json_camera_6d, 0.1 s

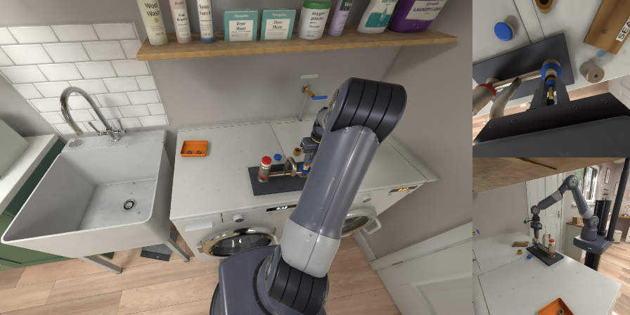R 325 11 788, 0 67 75, 99 -9 8, 19. Camera 722, 0 -67 -75
{"arm": {"position": [0.325, 0.011, 0.788], "rotation": [-0.121, -0.741, 0.661, 0.993, -0.090, 0.081], "gripper": 0.019}}

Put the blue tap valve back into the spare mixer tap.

{"arm": {"position": [0.325, 0.013, 0.790], "rotation": [-0.118, -0.741, 0.661, 0.993, -0.088, 0.079], "gripper": 0.009}}
